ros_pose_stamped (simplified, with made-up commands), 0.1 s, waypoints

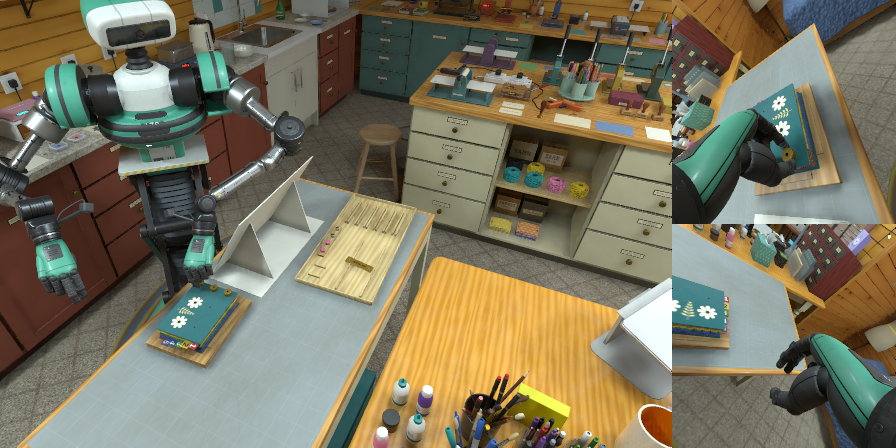R 520 -233 187, 8 1 -100, 96 26 8, 29, tips 15 25 124, 23 69 125, 6 69 125, -10 41 66, -22 39 60. L 471 44 88, 2 1 -100, -90 44 -1, 7, tips 15 -31 124, 15 -61 125, 6 -45 62, -10 -42 56, -22 -42 51. Base. Camera 1424 107 977, -74 27 -61, 33 94 1
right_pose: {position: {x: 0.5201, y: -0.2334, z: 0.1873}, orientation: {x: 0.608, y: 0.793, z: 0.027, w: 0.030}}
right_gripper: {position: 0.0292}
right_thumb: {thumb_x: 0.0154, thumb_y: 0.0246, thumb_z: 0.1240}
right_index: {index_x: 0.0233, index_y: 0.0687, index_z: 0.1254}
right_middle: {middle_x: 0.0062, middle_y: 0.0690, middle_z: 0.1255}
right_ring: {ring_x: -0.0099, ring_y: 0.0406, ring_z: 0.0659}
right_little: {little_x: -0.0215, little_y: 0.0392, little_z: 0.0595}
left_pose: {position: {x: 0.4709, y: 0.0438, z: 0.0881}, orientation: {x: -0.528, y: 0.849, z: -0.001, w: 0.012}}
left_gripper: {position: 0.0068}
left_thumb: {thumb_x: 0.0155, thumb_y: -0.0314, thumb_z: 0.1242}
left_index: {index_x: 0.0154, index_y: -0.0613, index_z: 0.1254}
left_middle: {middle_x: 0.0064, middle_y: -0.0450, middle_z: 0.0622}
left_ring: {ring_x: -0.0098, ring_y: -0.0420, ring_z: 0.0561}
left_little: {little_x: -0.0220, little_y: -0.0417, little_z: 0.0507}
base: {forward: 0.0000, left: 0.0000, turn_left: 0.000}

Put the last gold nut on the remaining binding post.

right_pose: {position: {x: 0.5201, y: -0.2336, z: 0.1871}, orientation: {x: 0.608, y: 0.793, z: 0.027, w: 0.030}}
right_gripper: {position: 0.0302}
right_thumb: {thumb_x: 0.0153, thumb_y: 0.0247, thumb_z: 0.1240}
right_index: {index_x: 0.0238, index_y: 0.0686, index_z: 0.1255}
right_middle: {middle_x: 0.0061, middle_y: 0.0705, middle_z: 0.1256}
right_ring: {ring_x: -0.0100, ring_y: 0.0406, ring_z: 0.0657}
right_little: {little_x: -0.0210, little_y: 0.0384, little_z: 0.0587}
left_pose: {position: {x: 0.4711, y: 0.0437, z: 0.0788}, orientation: {x: -0.531, y: 0.848, z: -0.001, w: 0.006}}
left_gripper: {position: 0.0000}
left_thumb: {thumb_x: 0.0169, thumb_y: -0.0455, thumb_z: 0.1200}
left_index: {index_x: 0.0173, index_y: -0.0471, index_z: 0.1205}
left_middle: {middle_x: 0.0063, middle_y: -0.0451, middle_z: 0.0622}
left_ring: {ring_x: -0.0099, ring_y: -0.0418, ring_z: 0.0564}
left_little: {little_x: -0.0216, little_y: -0.0414, little_z: 0.0512}
base: {forward: 0.0004, left: -0.0004, turn_left: 0.000}
